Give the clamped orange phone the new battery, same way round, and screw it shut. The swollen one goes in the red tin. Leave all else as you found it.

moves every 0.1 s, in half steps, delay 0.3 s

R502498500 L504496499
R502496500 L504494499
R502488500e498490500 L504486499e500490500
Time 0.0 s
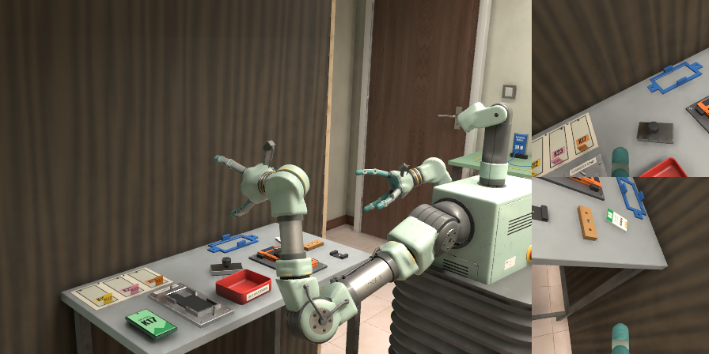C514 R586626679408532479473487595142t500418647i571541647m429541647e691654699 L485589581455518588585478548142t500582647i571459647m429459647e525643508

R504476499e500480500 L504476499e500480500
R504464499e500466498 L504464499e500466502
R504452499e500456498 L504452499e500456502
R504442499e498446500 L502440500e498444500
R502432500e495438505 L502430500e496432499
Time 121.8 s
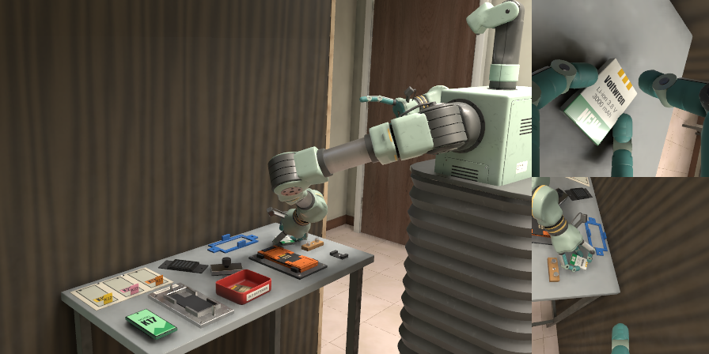C514 R586566679408532479473487596142t500418647i571541647m429541647e691594699 L517658672469564570475423559041t500524644i528488645m472487645e515582574

L502488498
L502486498
L502482498
L502478498
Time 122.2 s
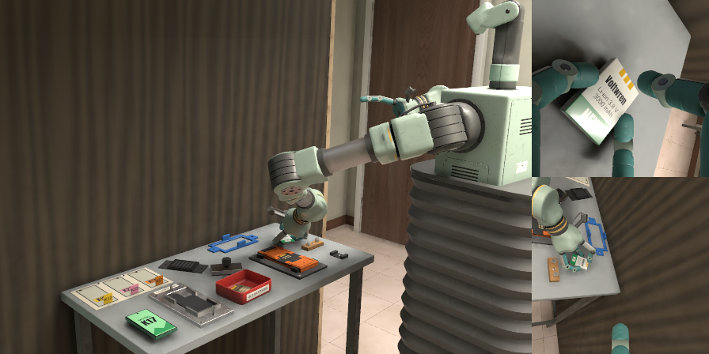C514 R586566679408532479473487596142t500418647i571541647m429541647e691594699 L517657672470564570475423559040t500524644i527488645m472488645e515581574

L500472498
L500466498
L502468498
hold
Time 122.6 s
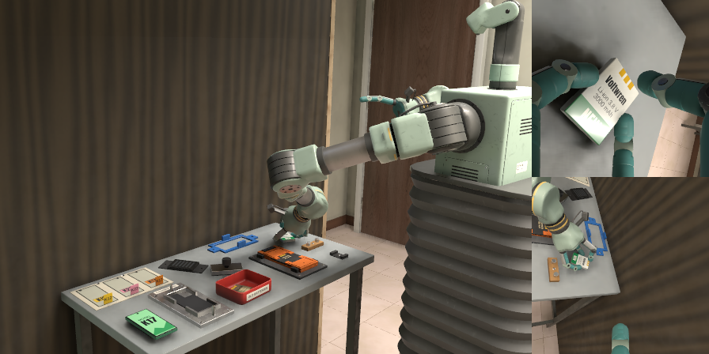C514 R586566679408532479473487596142t500418647i571541647m429541647e691594699 L517654672469564570475423559040t500524644i527488645m472488645e514580574

hold
hold
hold
hold
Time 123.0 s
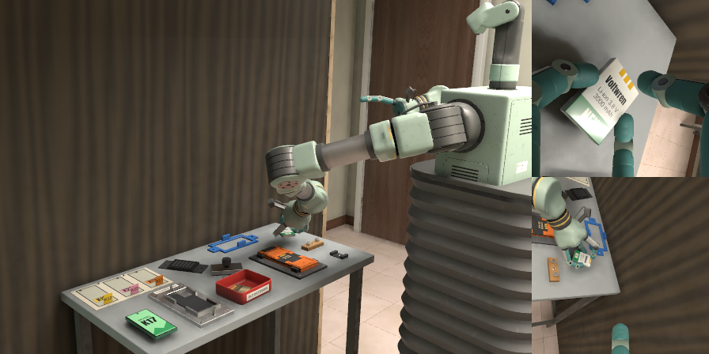C514 R586566679408532479473487596142t500418647i571541647m429541647e691594699 L517651672469564570475423559040t500524644i527488645m472488645e513577573

hold
L500496498
hold
hold
L500496498
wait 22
L503482481500496498500
L502468461500492498500
L504458431497484496500
L504462404497480496500
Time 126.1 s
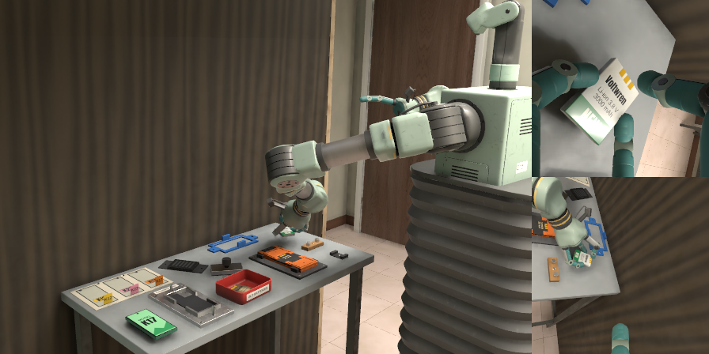C514 R586566679408532479473487596142t500418647i571541647m429541647e691594699 L517651672469564570475423559040t500524644i527488645m472488645e513577573

L505470384497476496500
L505480374497474496500e489492417
L504490368497472496500
L505498370497472496500
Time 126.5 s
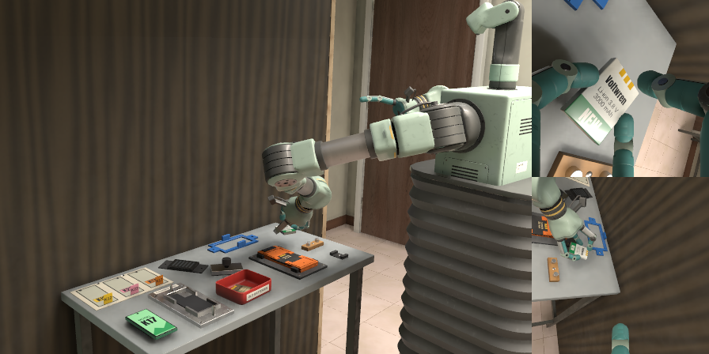C514 R586566679408532479473487595142t500418647i571541647m429541647e691594699 L517646663466565568470424558040t500524644i527488645m472488645e511574567

L504510378497472496500
L504520394498474498500
L504530420500476498500
L504534447500482500500
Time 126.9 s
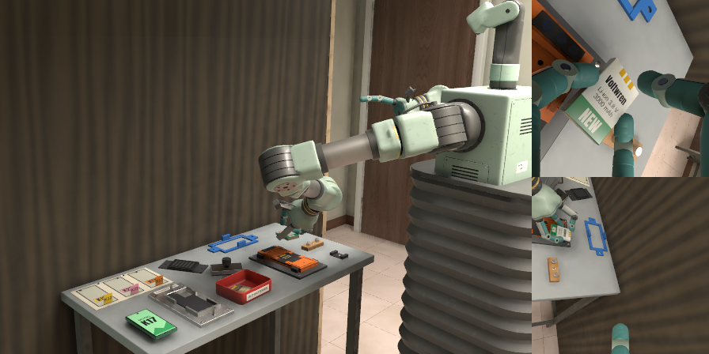C514 R586566679408532479473487595142t500418647i571541647m429541647e691594699 L517644643458567561460426554040t500524644i527488645m472488645e510574552

L504526471500488500500
hold
L501504496
hold
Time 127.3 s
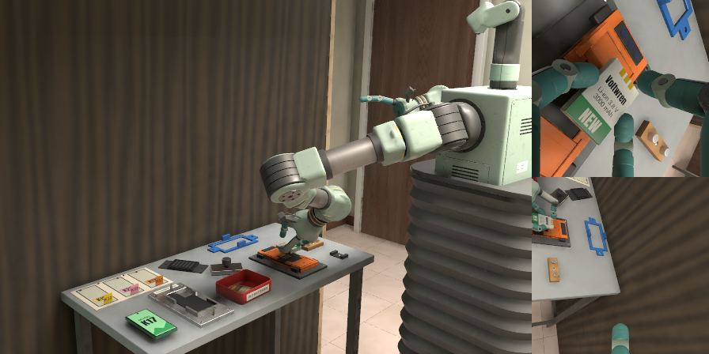C514 R586566679408532479473487595142t500418647i571541647m429541647e691594699 L517648628451568555452427548040t500524644i527488645m472488645e511577543

L502498498
hold
hold
hold
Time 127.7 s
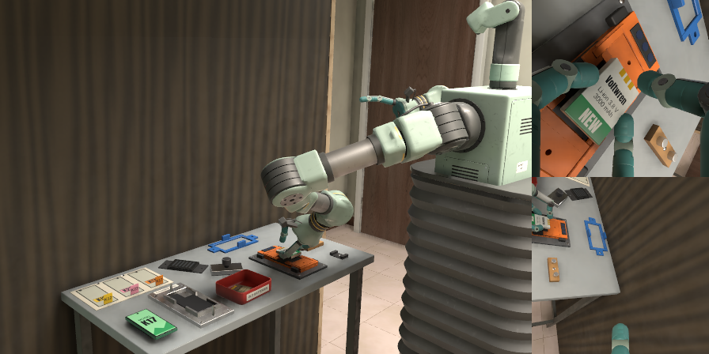C514 R586566679408532479473487595142t500418647i571541647m429541647e691594699 L517650626450568553451427547040t500524644i527488645m472488645e512579543

L506504499
L508512499498498502500
L508516499
L506514497
L502510498
L502508498
hold
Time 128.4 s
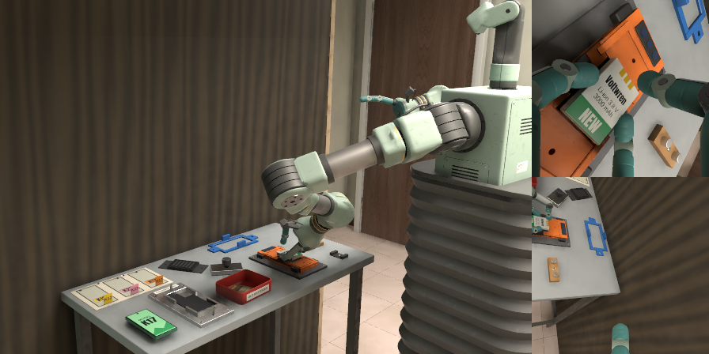C514 R586566679408532479473487595142t500418647i571541647m429541647e691594699 L518652626449568552451427547040t500524644i527488645m472488645e512581544

hold
hold
hold
Lt500501500i492501498m508501498
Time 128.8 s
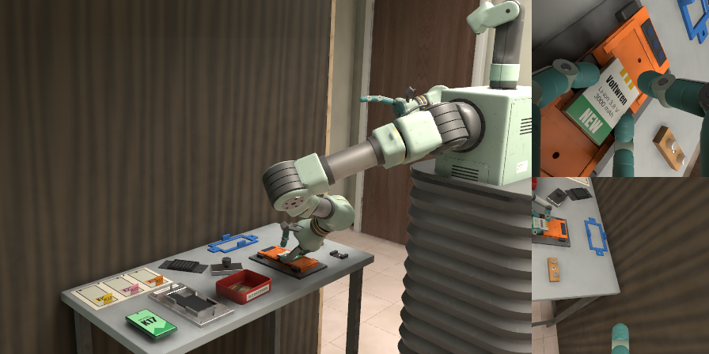C514 R586566679408532479473487595142t500418647i571541647m429541647e691594699 L518654626448568552451427547040t500524644i527489645m472489645e513581544

Lt500504501i496498500m504499500
Lt500508502i501496501m500496501
Lt500509502i503495501m498495501
Li503494501m498494501
Lt500503501i502493502m498494501
L502500498t500506501i507490502m494490502
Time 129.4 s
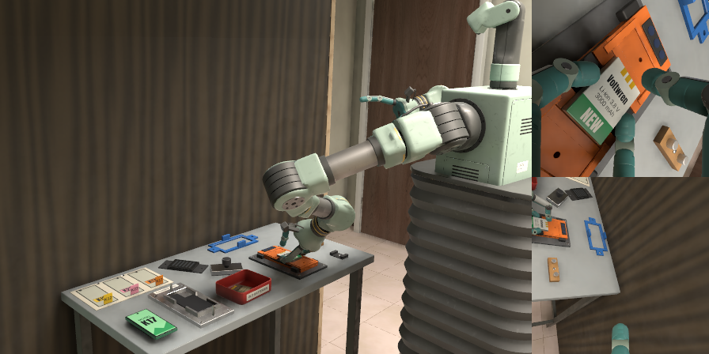C514 R586566679408532479473487595142t500418647i571541647m429541647e691594699 L518654626448568552451427547046t500531646i529489645m471488646e513581545

L502498498i508489501m493489501
L502496498t500504500i508488501m492489501
Li508487501m492489501
L503498495m493490501
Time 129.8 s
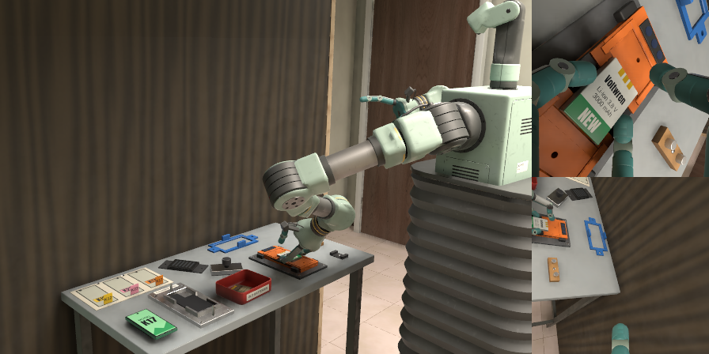C514 R586566679408532479473487595142t500418647i571541647m429541647e691594699 L518653626448568552451426547052t500536647i530487646m470486646e513581545

L503498495i506489502m494491501
L503496495
L503490495i505490502
L501486496
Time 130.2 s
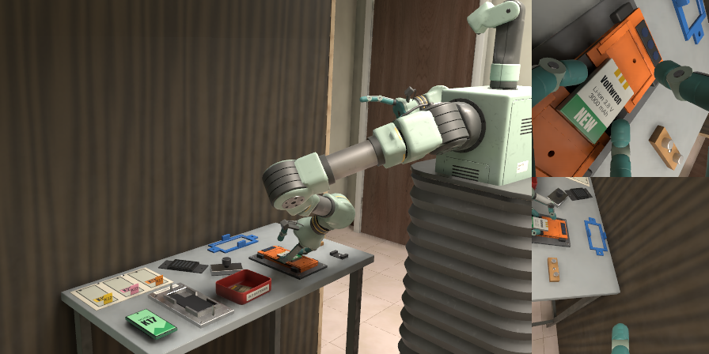C514 R586566679408532479473487596142t500418647i571541647m429541647e691594699 L518652627448568552451426547062t500539647i534481646m466480646e512581544

L501480496m498496501
L500482498i502495500
Li501498500m503505500
L502490500i497505499m504506499
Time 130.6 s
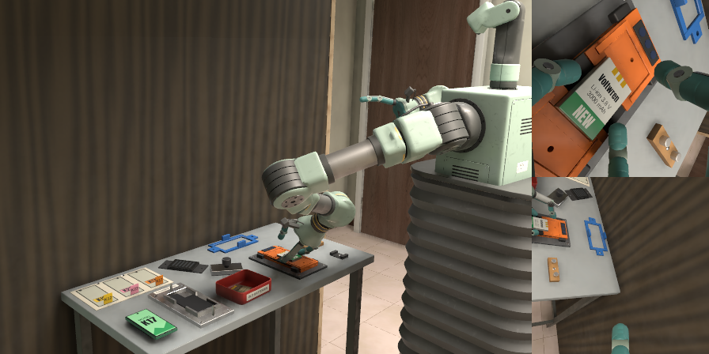C514 R586566679408532479473487596142t500418647i571541647m429541647e691594699 L518651626448568552451427547069t500539647i536476647m462475647e512580544

Li496507499m504506499
Lt500491500i495507499m505505500
Lt500488500i490508500m510507500
Lt500488500i490507500m510506500
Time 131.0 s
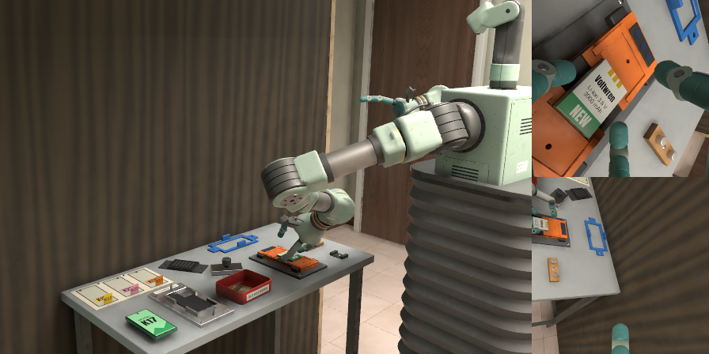C514 R586566679408532479473487595142t500418647i571541647m429541647e691594699 L518649626448568552451427547066t500539647i536476647m465479647e512579544

Lt500488500i490507500m511506500
Lt500495500i489507500m511506500
Lt500495500i490506500m509505500
Lt500496500i495503500m505503500
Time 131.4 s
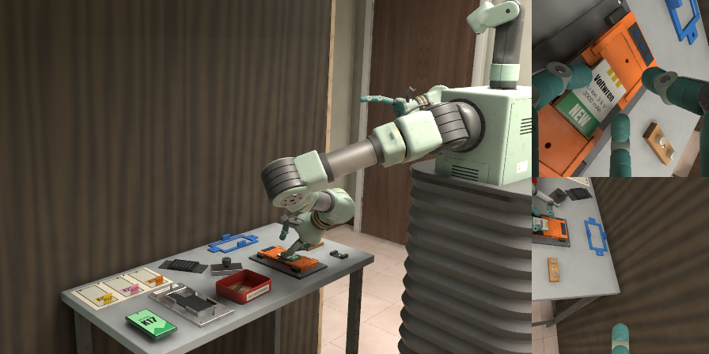C514 R586566679408532479473487595142t500418647i571541647m429541647e691594699 L518649626448568552451427547040t500525647i526485647m475486647e512579544

Lt500499499i498501499m501501499
Lt500495498i495503497m505503497
Lt500499500i498502500m502501500
L502500498t500497499i496502499m504502499
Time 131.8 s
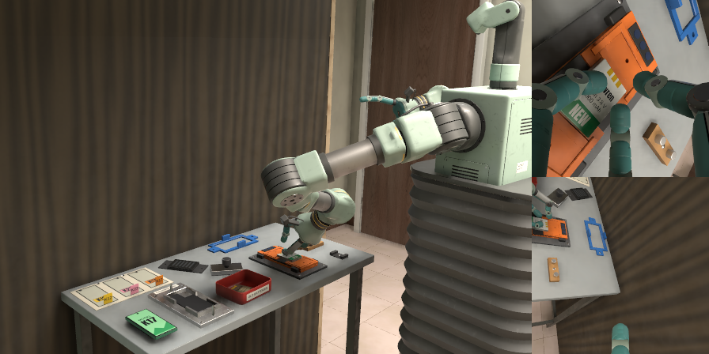C514 R586566679408532479473487596142t500418647i571541647m429541647e691594699 L518649626448568552451427547024t500519647i518489647m483490647e512579544

L504506497t500495499i494503498m506503498
L504510497t500492497i490506495m510506495
L506512497i492505496
L504514497t500505502i505497503m494497503
L504516497t500507503
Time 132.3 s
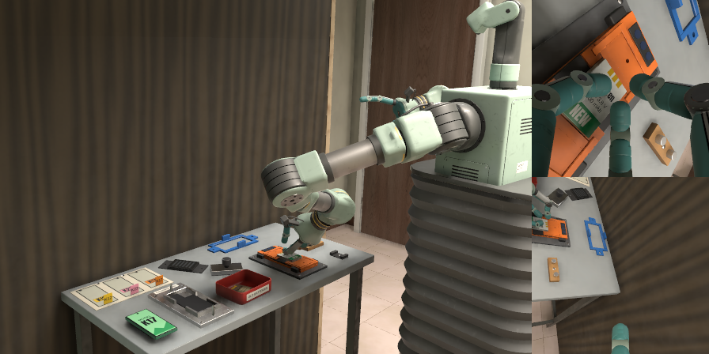C514 R586566679408532479473487596142t500418647i571541647m429541647e691594699 L518649626448568552451427547015t500516645i514492645m487492645e512579543

L502518498m492495504
L502518498e501506510
L502516498e500504510
Li503495502m498496502
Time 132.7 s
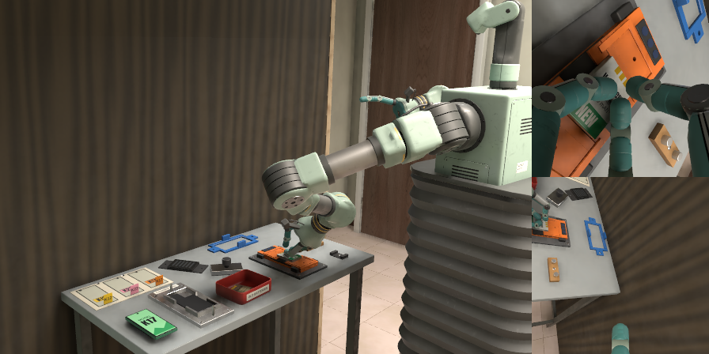C514 R586566679408532479473487595142t500418647i571541647m429541647e691594699 L518652626448568552451427547015t500517646i513493646m486493646e513581544

L500508500i504493503m497494503
L500500500i505492503m497493503
L500490500i505491504m496491503
L500478498i505490504m496491503
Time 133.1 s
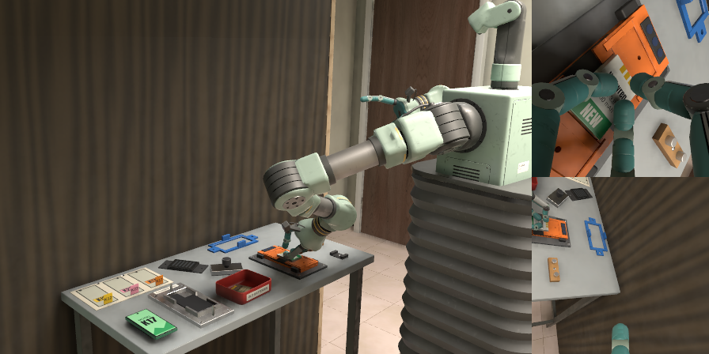C514 R586566679408532479473487595142t500418647i571541647m429541647e691594699 L519653626448567553451426547014t500518647i513497644m486496645e512581545

L500468498t500508500i513486503m487487503
L502460498t500517500i522482501m478484501
L502454498t500519500i524484498m481490499
L504454497t500513500i511496499m490497499
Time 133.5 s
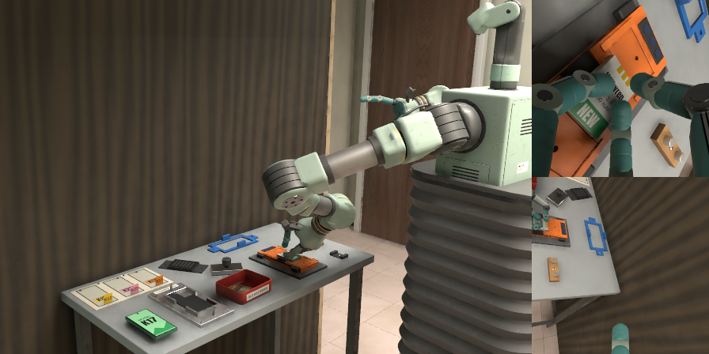C514 R586566679408532479473487596142t500418647i571541647m429541647e691594699 L519652626448568552451427547018t500518647i515492646m486492646e512580545

L502464498i502503499m498502499
R502498500 L502478500i496505500
hold
Li498502500
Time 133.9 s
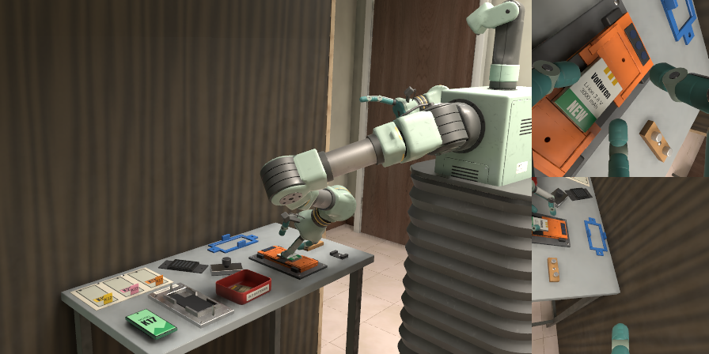C514 R586566679408532479473487595142t500418647i571541647m429541647e691594699 L519645626448568552451427547065t500537647i537476647m466479647e511577543

hold
hold
L477492495500496502500t500508500i507496500m493496500
L448486494500490502500
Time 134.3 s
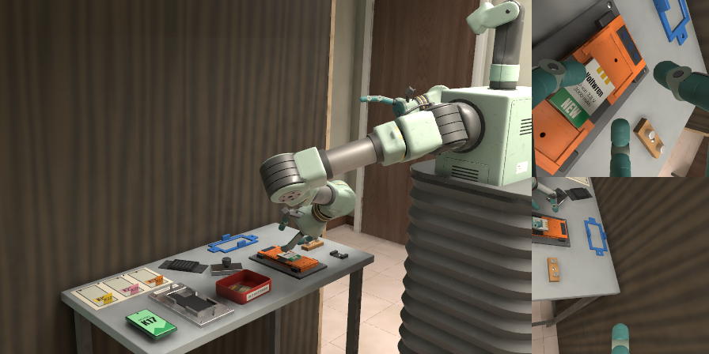C514 R586566679408532479473487596142t500418647i571541647m429541647e691594699 L518643626448568552451427547060t500538647i533481647m467481647e511576543

L412484491500484502500
L389486490500478502500
L371490489501476504500e494468489
L363492488501474504500
L358494487503472506500
